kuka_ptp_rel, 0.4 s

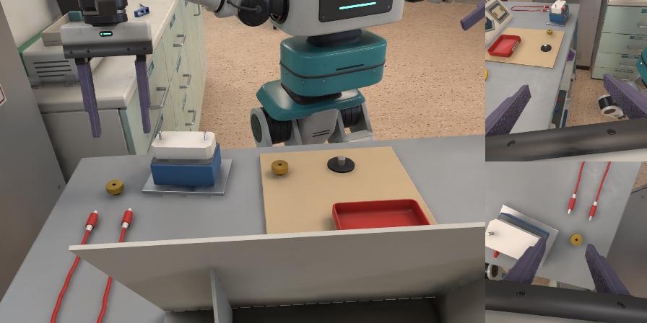R joints -3 110 11 80 -75 90 1, 410 -602 128, 17 -9 -98, -14 -99 6, 69. L joints 75 48 -44 93 125 -87 141, 450 111 188, -9 -82 -56, -100 4 9, 128. Torso joints 238. Camera 1065 -589 449, -80 24 -55, 32 95 -6

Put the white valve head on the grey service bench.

R: PTP_REL {A1 22.63, A2 -11.03, A3 -9.14, A4 15.10, A5 -13.59, A6 3.91, A7 15.03}
R: GRIP(126.0)
L: PTP_REL {A1 -0.10, A2 0.11, A3 0.04, A4 0.15, A5 0.02, A6 0.07, A7 -0.03}
